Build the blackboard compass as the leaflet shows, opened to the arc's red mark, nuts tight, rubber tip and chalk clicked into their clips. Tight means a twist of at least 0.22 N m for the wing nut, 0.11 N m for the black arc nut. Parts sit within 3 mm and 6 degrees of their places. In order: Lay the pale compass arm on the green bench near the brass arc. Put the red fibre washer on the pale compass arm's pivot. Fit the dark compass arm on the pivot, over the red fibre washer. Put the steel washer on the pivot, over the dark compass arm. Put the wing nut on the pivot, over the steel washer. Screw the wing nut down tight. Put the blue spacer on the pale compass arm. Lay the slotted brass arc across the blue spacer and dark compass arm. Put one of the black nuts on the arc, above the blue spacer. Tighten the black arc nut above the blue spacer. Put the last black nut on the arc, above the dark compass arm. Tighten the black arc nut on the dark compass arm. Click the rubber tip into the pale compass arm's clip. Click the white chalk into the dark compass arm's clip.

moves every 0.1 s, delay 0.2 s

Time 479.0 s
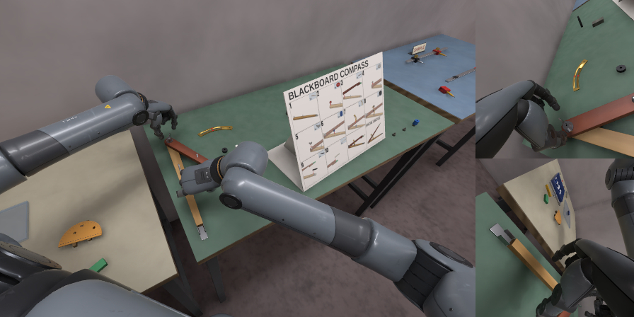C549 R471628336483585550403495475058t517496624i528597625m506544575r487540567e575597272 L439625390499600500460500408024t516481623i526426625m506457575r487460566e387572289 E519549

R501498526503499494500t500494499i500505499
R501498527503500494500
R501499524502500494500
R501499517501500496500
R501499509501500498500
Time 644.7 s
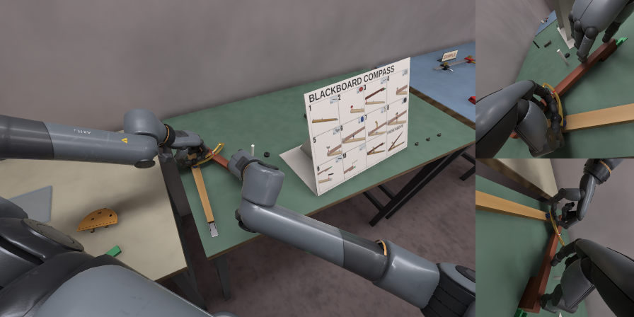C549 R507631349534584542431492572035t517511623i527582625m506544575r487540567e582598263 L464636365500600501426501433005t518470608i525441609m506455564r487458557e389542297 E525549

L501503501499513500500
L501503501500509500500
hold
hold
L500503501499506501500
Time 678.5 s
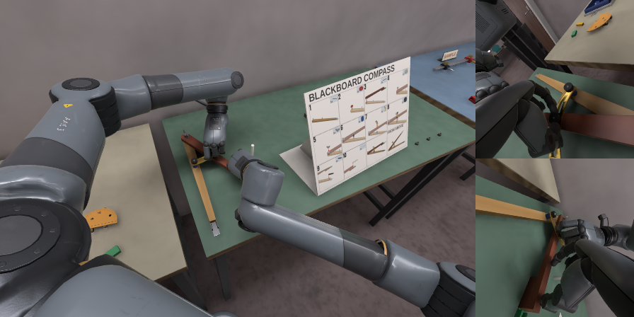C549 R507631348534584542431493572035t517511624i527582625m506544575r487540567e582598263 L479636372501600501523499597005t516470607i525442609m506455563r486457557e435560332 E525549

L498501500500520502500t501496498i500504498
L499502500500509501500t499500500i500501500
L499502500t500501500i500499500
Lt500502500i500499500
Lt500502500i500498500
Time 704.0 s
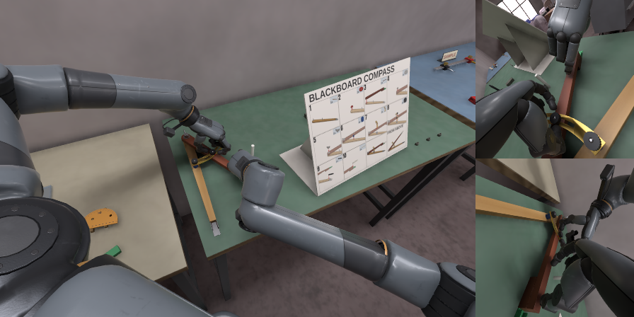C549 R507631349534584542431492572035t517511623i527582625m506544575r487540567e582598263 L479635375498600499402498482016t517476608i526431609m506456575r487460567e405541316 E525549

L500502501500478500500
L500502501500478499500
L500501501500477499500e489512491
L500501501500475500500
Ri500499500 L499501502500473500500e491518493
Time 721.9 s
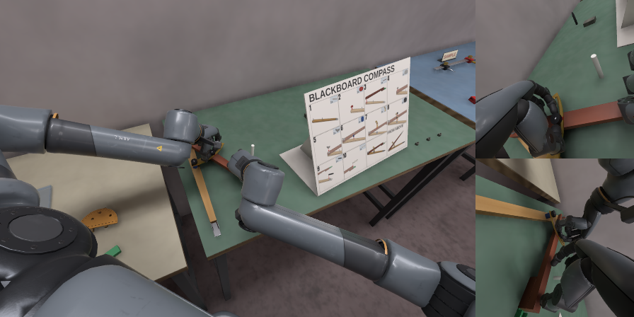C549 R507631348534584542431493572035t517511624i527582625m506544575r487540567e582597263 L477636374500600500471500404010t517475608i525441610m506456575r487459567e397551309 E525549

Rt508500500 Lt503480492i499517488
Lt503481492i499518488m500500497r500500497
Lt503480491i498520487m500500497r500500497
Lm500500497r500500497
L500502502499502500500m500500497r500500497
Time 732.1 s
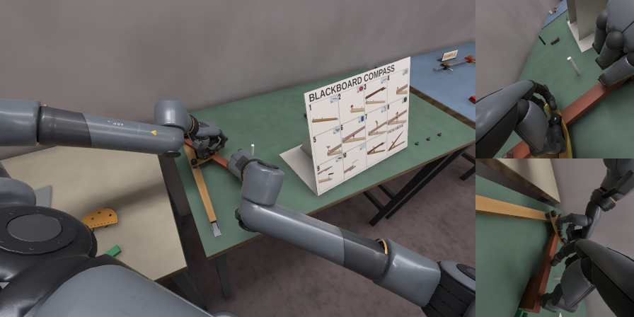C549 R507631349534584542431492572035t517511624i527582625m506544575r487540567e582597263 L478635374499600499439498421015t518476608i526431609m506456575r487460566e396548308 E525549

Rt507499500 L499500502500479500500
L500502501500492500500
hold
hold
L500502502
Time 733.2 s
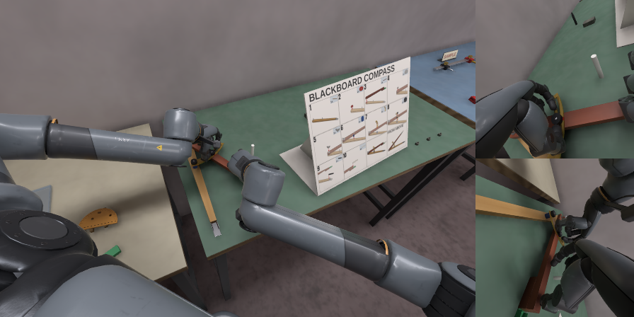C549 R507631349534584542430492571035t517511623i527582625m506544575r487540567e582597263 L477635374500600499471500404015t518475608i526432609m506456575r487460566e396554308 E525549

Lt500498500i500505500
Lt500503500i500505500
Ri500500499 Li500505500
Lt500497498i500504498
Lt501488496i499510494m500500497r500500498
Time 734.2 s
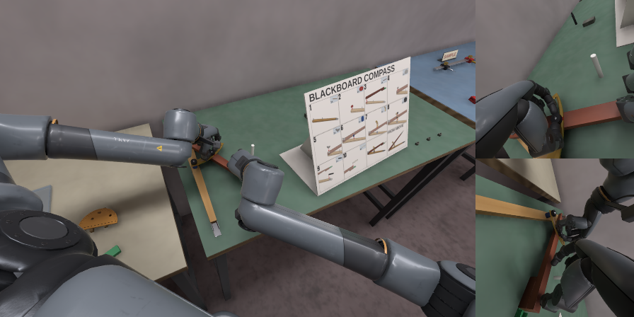C549 R507631348534584541431493572035t517511624i527582624m506544575r487540567e582597263 L477635374500600499471500404005t517471607i525442609m506456571r487460563e396554308 E525549

Lm500500497r500500497
hold
Lm500500497r500499497
hold
Rt508499500
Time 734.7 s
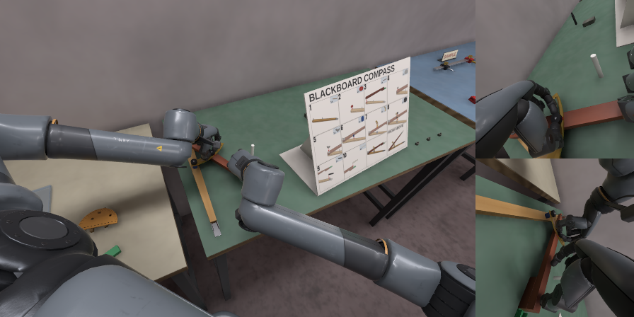C549 R507631349534584542431492572035t517511624i527582625m506544575r487540567e582597263 L477635374500600499471500404005t517471607i525441609m506456567r487460559e396554308 E525549

L501501502500501500500m500499498r500499499
L501501502500504500500
L501501502500512500500
L501501502500520500500
L502501502500521500500
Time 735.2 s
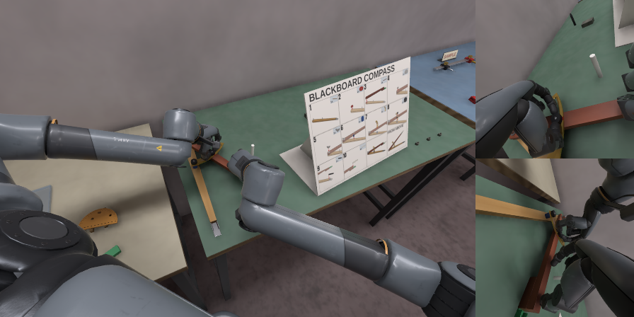C549 R507631349534584542431492572035t517511623i527582625m506544575r487540567e582597263 L477635374500600500466500406006t517471607i525441609m506455564r487458557e396553307 E525549

L502501502500517500500
L501501502500509500500
L500501502500503500500t500490496i499510494r500499499
Lt500488494i499512492
Rt507500500 Lt501485493i499514491
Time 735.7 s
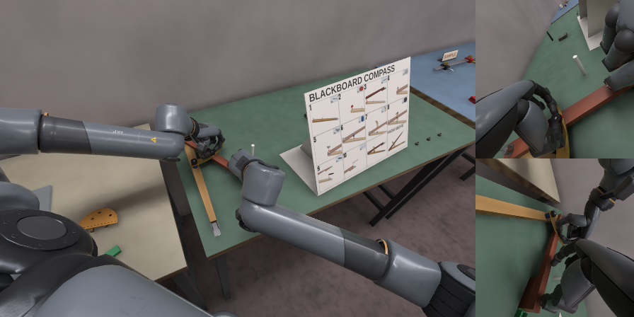C549 R507631349534584542431492572035t517511623i527582625m506544575r487540567e582597263 L477635374500600500442500419006t519471607i525441609m506455563r487458557e395551307 E525549

L500501501499501500500t501482492i499516489
L501502501499506500500t502481490i499518487
L501502501500510500500
Rt507500501 L501502501500512500500t502478489i498521486
L501501501499512501500
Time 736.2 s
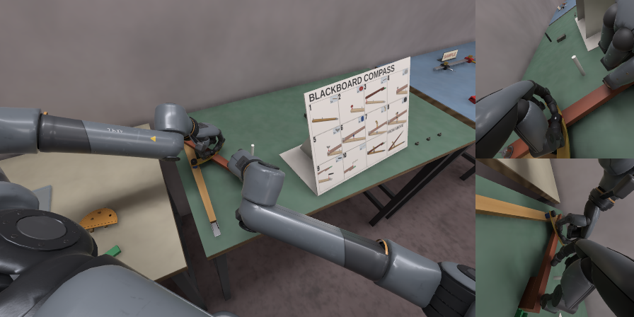C549 R507631349534584542431492572035t517511623i527582625m506544575r487540567e582597263 L477635374500600500439500421006t518470607i525441609m506455563r486457556e395550307 E525549

L501502501499508501500
hold
L500502501500501500500
hold
hold
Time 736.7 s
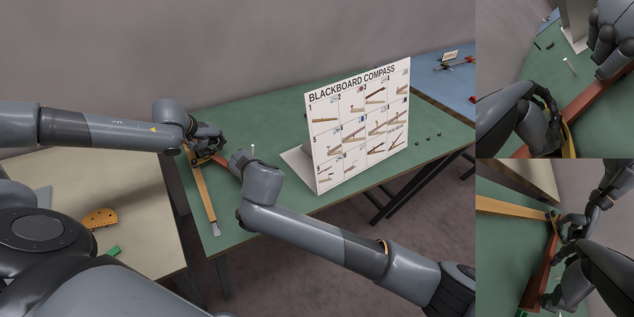C549 R507631349534584542431492572035t517511623i527582625m506544575r487540567e582597263 L478635374500600500427500431005t518470608i525442609m506455563r486457556e396549308 E525549

L501502501499505500500
L501502501499510500500
L501503501499516501500
L501503501500520501500
L501502501500518500500
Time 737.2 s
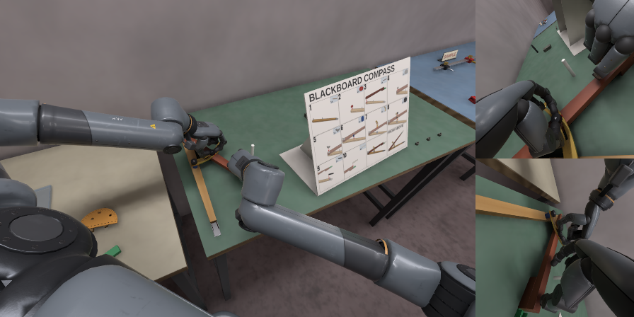C549 R507631349534584542431492572035t517511623i527582625m506544575r487540567e582597263 L478635374500600500423500436005t518470607i525442609m506455563r486457556e396548308 E525549

L501502501499513500500
L501502501499508501500
hold
hold
L500503500500506500500
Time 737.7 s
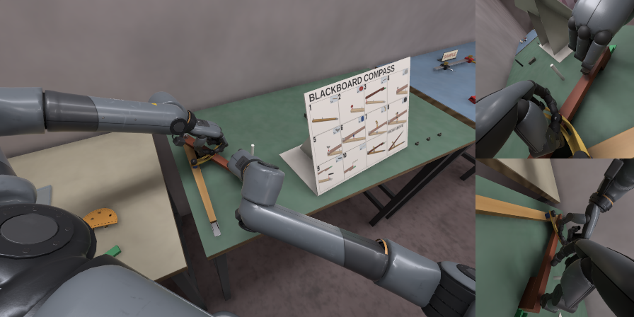C549 R507631349534584542431492572035t517511623i527582625m506544575r487540567e582597263 L478635374500600500409500458005t518470608i525442609m506455563r486457556e399547310 E525549

L501503500500511500500
L501502500500513501500
L501502500500513501500
L501502500499509500500
Ri500501500
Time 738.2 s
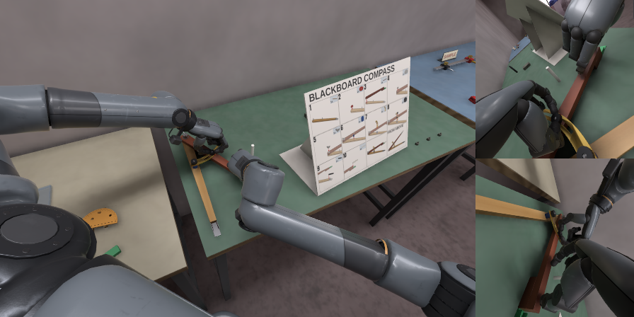C549 R507631348534584542431492572035t517511623i527582625m506544575r487540567e582597263 L478635374500600501405500470005t518470608i525441609m506455563r486457556e399548311 E525549

hold
hold
L501502500500506501500
L501502500500512500500
L501502500500514500500
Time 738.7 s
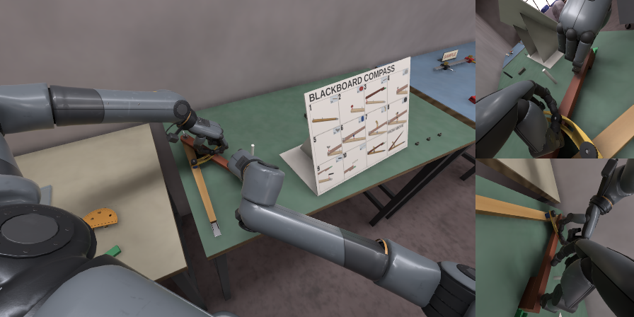C549 R507631348534584542431492572035t517511623i527582625m506544575r487540567e582597263 L478635374500600500403500476005t518470608i525441609m506455563r486457556e400549312 E525549

L501502500500513501500
L501502500499509501500e506502505
L501502500499504500500
Ri500501501
L500502500
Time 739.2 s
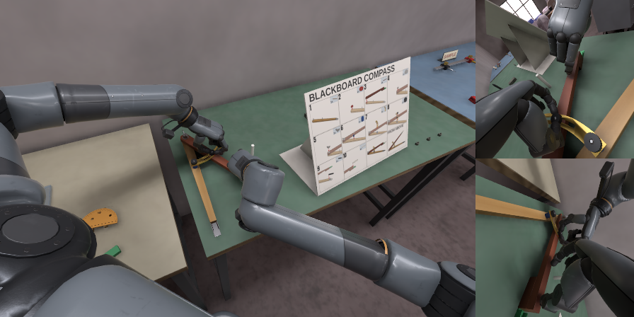C549 R507631348534584542431493572035t517511623i527582625m506544575r487540567e582597263 L479636374500600500400500496006t518470608i525441609m506455563r486457556e402551314 E525549

L500502500500502501500
Ri500502500 L501502500500506501500
L501502500500511501500
L501502500499513500500
L501502500499513500500
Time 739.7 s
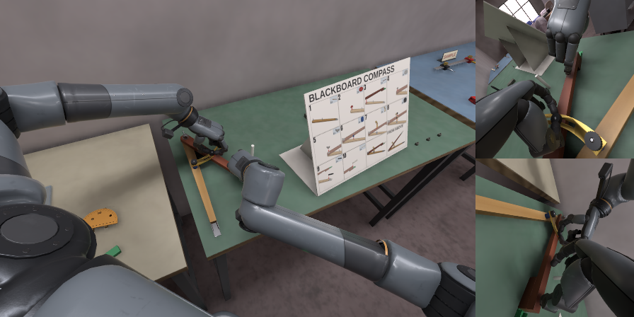C549 R507631348534584542431492572035t517511624i527582625m506544575r487540567e582597263 L479636374500600501400500501006t518470608i525441610m506455563r486457556e403552315 E525549

L501502500500509501500
L500502501500504501500
Ri500502500
hold
Lt501483492i499517489
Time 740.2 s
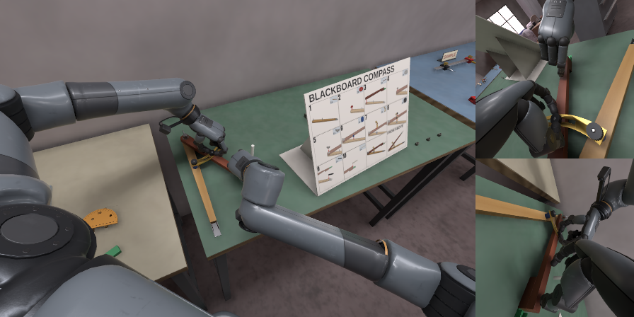C549 R507631349534584542431492572035t517511624i527582625m506544575r487540567e582597263 L479635374500600500401500515006t519471608i525441610m506455563r486457556e405554317 E525549

Lt500494498i499506497
Lt500501500i500499500
Lt500501500
L501502502t500502500i500498500
Lt500503500i500498500
Lt500506501i501493500m500500502r500501502
Lt499506500i501493499m500501505r500501505
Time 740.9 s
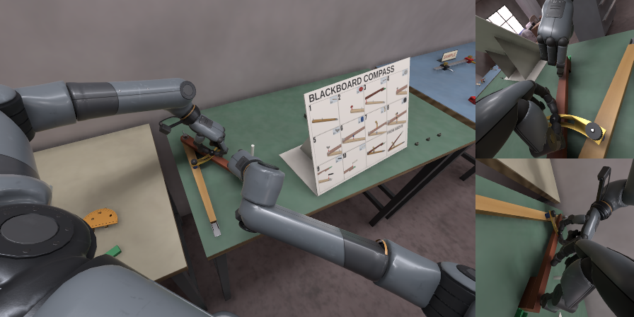C549 R507631349534584542431492572035t517511624i527582625m506544575r487540567e582597263 L479636373500600500401500515009t519473608i525439610m506455563r486457556e405554317 E525549

Lt499502499m500502507r500501505
Lt499498499m500501507r500501505
L500501502t499498500i500499500m500500506r500501505
L500496502r500501505
Rt507499500 L500490502i500499500
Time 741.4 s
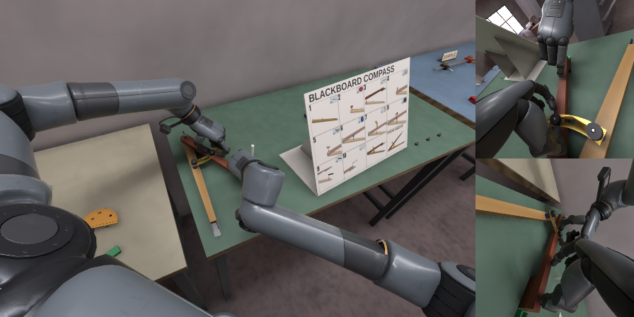C549 R507631349534584542431492572035t517511624i527582625m506544575r487540567e582597263 L479636373500600500401500515016t518477608i526432609m506457571r487459562e405554317 E525549

L500487501i500499500m500500501
Ri500501499 L500488501
Rt507499501 L500493502t500501500
Ri500501500
hold
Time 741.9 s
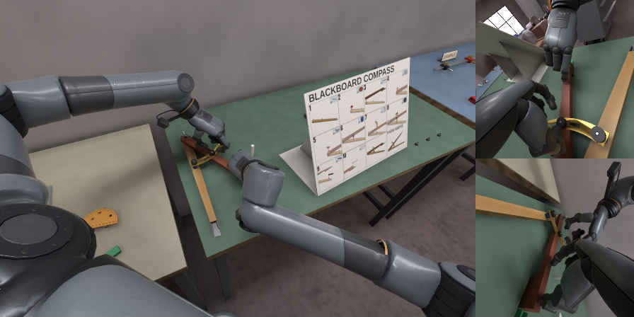C549 R507631349534584542431493572035t517511623i527583624m506544575r487540567e582597263 L479630374500600501401500515016t517477608i526431609m506456574r487459566e404551316 E525549

hold
R504510501
R504508501
R503503501
R503496501
R502486501t506498500i500499500
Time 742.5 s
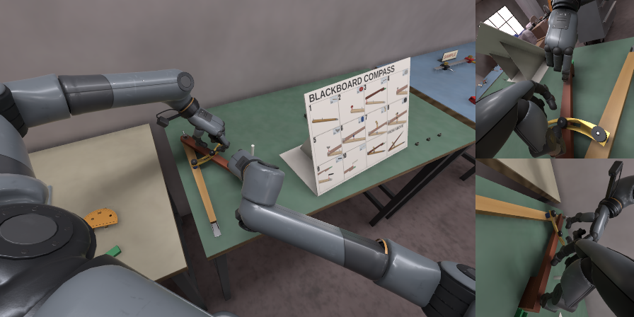C549 R507631348534585541431493572035t518512624i527583625m506544575r487540567e582597263 L479630373500600500401500515017t517477608i526431609m506456575r487459566e404551315 E525549

R501477500t502499500
R500478499t495500499
R500485499t494500499
R500493500t495500500
hold
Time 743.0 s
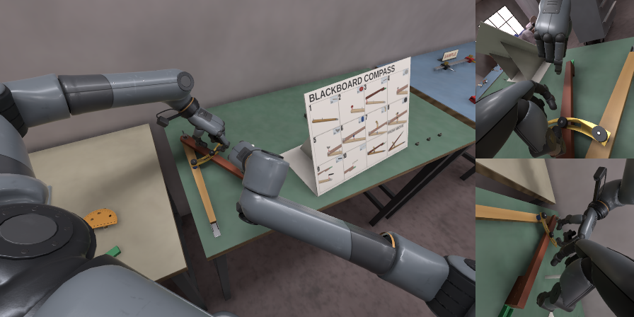C549 R507623348534585541431493572036t521510624i527582625m506544575r487540567e583595264 L479630373500600500401500515017t517477608i526431609m506456575r487459566e404551315 E525549

hold
hold
R505499497499501502500 L500498499
R511498493497503504500 L500493499
R521496488494505507500 L500485499499498500500
R529494483492507510500 L501476498498495500500
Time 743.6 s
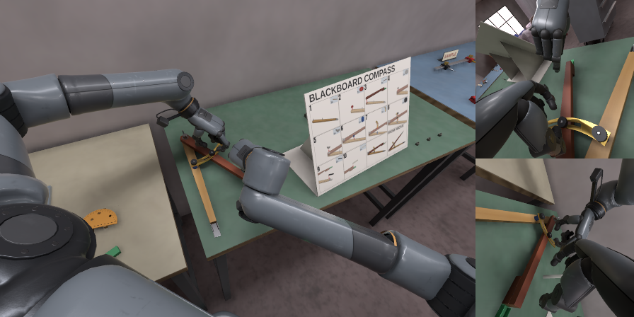C549 R509622347533586539432492573036t517510624i527582625m506544575r487540567e585595262 L479629373500600500401500515017t517477608i526431609m506456575r487459566e403551315 E525549

R538492478490510513500 L500466497496492500500
R544491475488511515500 L499457495494490499500
R547491473487512517500 L498450494492486499500e492476488
R548490472488512517500 L498446493492484499500e492474486
R549490471488512518500 L498445492491483499500
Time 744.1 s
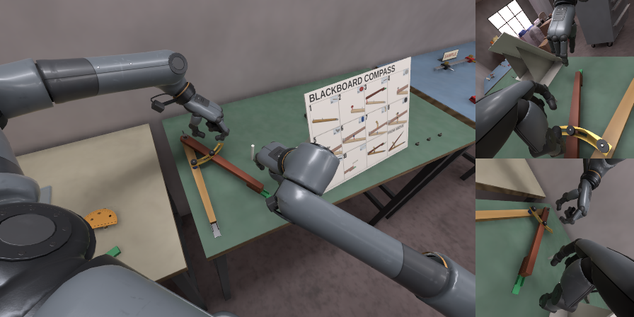C549 R527618336516597519447492584036t517510624i527582625m506544575r487540567e599597247 L479612371501600493400501502017t517477608i526431609m506456575r487459566e400542310 E525549

R550491471489512519500 L498445492491483499500
R550492471491512519500 L498445493491483498500
R549492471492513519500 L498445493491483498500
R549492471492512520500 L497445492491483497500
R548492472493511520500 L497445492492483496500
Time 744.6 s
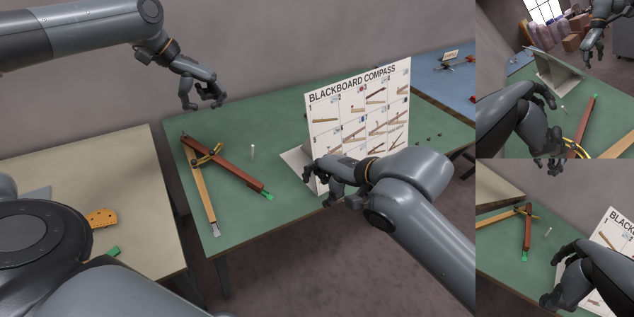C549 R552613319484599501469494595036t517510624i527582625m506544575r487540567e610596219 L478582367508597479405501470017t517477608i526431609m506456575r487459566e395531301 E525549

R541493475494510517500 L497445492492484495500
R533495479495509513500 L497445492492484495500
R524496486496506510500 L497446493492483495500
R516498491497504506500 L497448493493483495500
R508499496 L497454494494486495500
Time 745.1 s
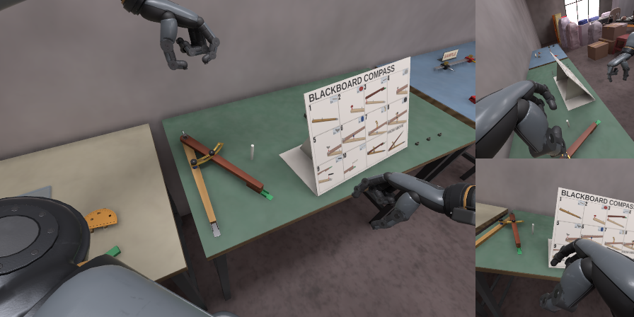C549 R571609307455589497488498599036t517510624i527582625m506544575r487540567e611592199 L477554363522593470417502444017t517477608i526431609m506456575r487459566e393526295 E525549

R502500499 L497462495495488496500
R500500501500500500500 L498473497496492497500
L499483498497495498500
L500491499
L500497499500499500500
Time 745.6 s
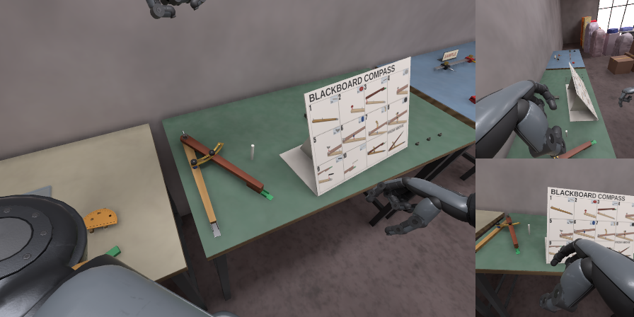C549 R575608304450587496492500600036t517510624i527582625m506544575r487540567e611592196 L476531360537587468434501425017t517477608i526431609m506456575r487459566e392523290 E525549

hold
L500501500
hold
hold
L500500500
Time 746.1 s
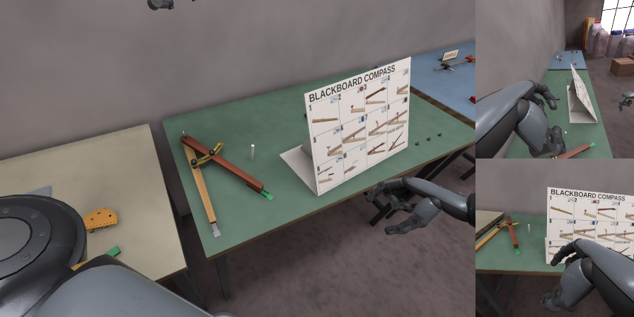C549 R575608304450587496492500600036t517510624i527582625m506544575r487540567e611592196 L476529359539586468435501424017t517477608i526431609m506456575r487459566e392523290 E525549

L500499499
R500500499
hold
hold
hold
B496500500
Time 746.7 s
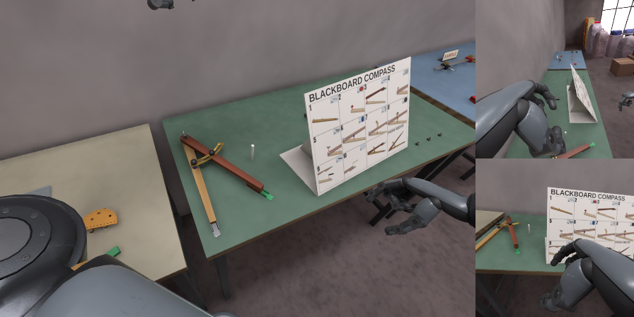C549 R575608304450587496492499600036t517510624i527582625m506544575r487540567e611592196 L476529359539586468435501424017t517477608i526431609m506456575r487459566e392523290 E525549

B484500500
B468500500
B456500501
B452500501
B457500501
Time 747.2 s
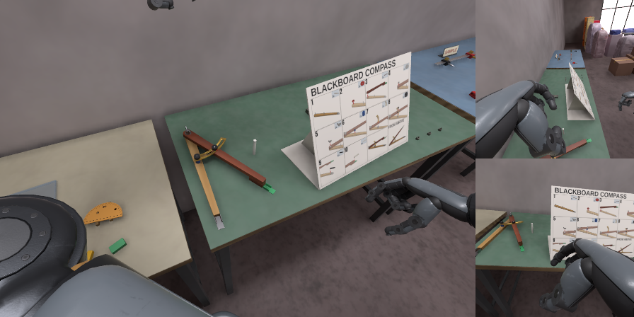C549 R575609304450587496492500600036t517510624i527582625m506544575r487540567e610592195 L476529359538586467435500424017t517477608i526431609m506456575r487459566e391523289 E525549

B470500501
B487500500
B499500492
B502500479
L502501501 B501500462
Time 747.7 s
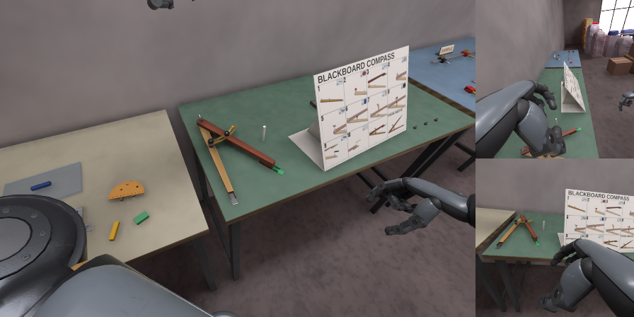C549 R575608304451587497492499600036t517510624i527582625m506544575r487540567e611592196 L476528359539587468435501424017t517477608i526431609m506456575r487459566e392523291 E525549

R501499497 B500500448
L502498496 B500500438
B500500431
B500500427
R500500500 B500500426
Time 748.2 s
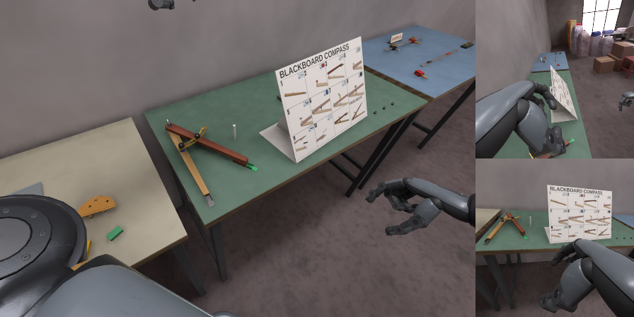C549 R575608304450587496492499600036t517510624i527582625m506544575r487540567e611592196 L476529359539586468435501424017t517477608i526431609m506456575r487459566e392523291 E525549

L500499499 B500500429
B500500435
B500500444
R499500501 B500500455
B500500469
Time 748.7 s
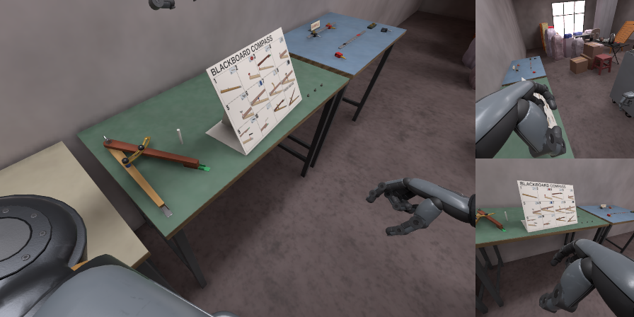C549 R575608304450587496492499600036t517510624i527582625m506544575r487540567e611592198 L476529359539587468435500424017t517477608i526431609m506456575r487459566e390523288 E525549

L498500500 B500500483
R499500501 L497500499 B503500497
B510500506
R499500501 B521500513
B532500518
